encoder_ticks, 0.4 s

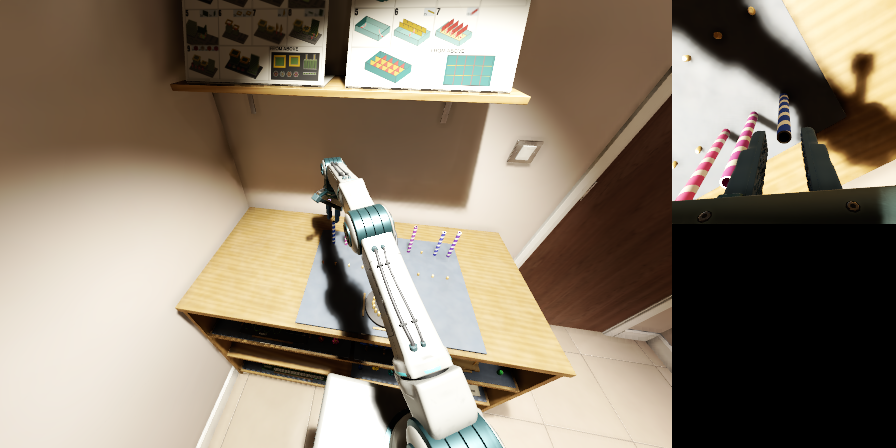R joints -29 64 -7 37 7 79 49, 695 318 959, 1 0 -100, 42 91 0, 28. Torso joints 530. Base. Camera 6 167 1549, 73 15 -66, 20 -98 0
1719,2776,1964,2474,2124,2942,2609,28,530,0,0,2048

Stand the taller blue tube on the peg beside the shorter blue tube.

1717,2781,1964,2498,2124,2913,2608,28,530,0,0,2048
